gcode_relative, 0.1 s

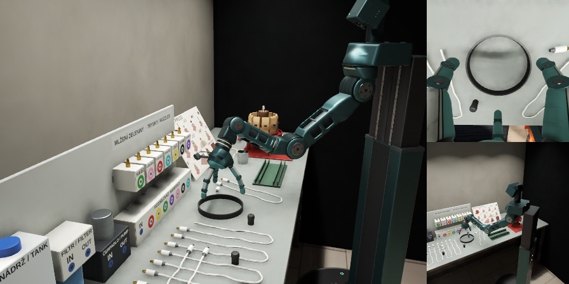R 650 59 86, 0 0 -100, -85 -52 0, 148, tips 0 -84 153, 73 42 152, -73 42 152. Base. Camera 926 1255 637, -20 -94 -29, -98 21 -1

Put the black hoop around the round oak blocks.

G91 G1 X0.0 Y0.0 Z-3.1
